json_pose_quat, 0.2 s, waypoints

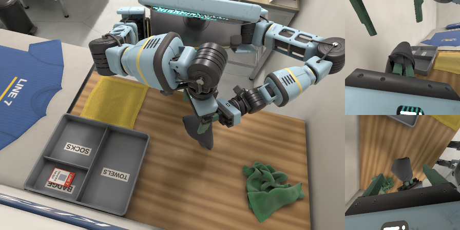R 518 -54 1153, 0 0 -100, -97 -26 0, 105. L 507 -22 1073, 32 -95 -1, -84 -27 -47, 5. Base. Camera 802 -164 1698, -46 8 -89, 7 100 5
{"right": {"position": [0.518, -0.054, 1.153], "rotation": [0.001, -0.794, 0.608, 0.000], "gripper": 0.105}, "left": {"position": [0.507, -0.022, 1.073], "rotation": [0.260, 0.459, -0.543, 0.653], "gripper": 0.005}, "base": [0.000, 0.000, 0.000]}

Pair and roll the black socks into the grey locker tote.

{"left": {"position": [0.506, -0.022, 1.074], "rotation": [0.105, 0.294, -0.651, 0.692], "gripper": 0.000}, "base": [-0.001, 0.000, 0.000]}
